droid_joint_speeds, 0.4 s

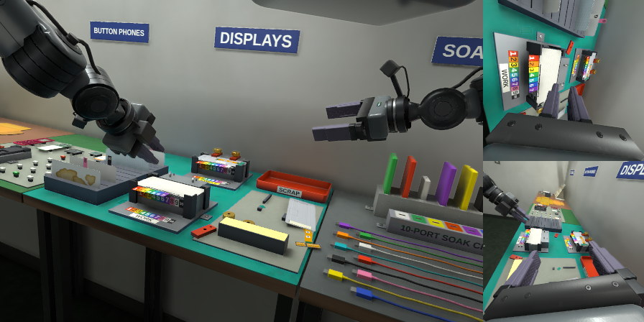R joints -66 48 -24 143 9 7 154, 173 -89 250, 69 68 -26, 72 -58 38, 94. L joints 7 86 -93 132 38 -10 -51, 248 269 143, 65 -43 -63, 52 -35 78, 20. Torso joints 594. Base. Camera -428 224 316, 94 -22 -25, -19 -98 10

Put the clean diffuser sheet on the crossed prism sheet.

[0.00, 0.00, 0.00, 0.00, 0.00, 0.00, 0.00, 0.00, 0.66, -0.10, 0.64, -0.11, -1.71, -0.58, 1.06, 0.79, 0.000, 0.000, 0.000, 0.000]
